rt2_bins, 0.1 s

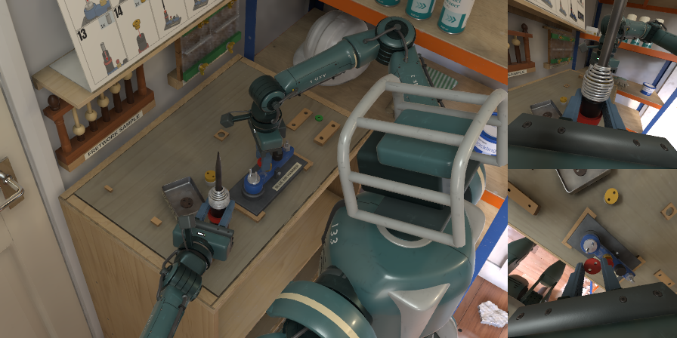R 423 -161 1019, -1 -1 -100, 80 -60 0, 30. L 386 44 1089, 32 -94 -9, -95 -32 0, 35. Base. Camera -99 639 2101, 37 -54 -76, -80 -60 4

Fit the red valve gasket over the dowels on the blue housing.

0 127 129 127 128 128 127 204 128 128 128 128 128 128 195 128 128 128
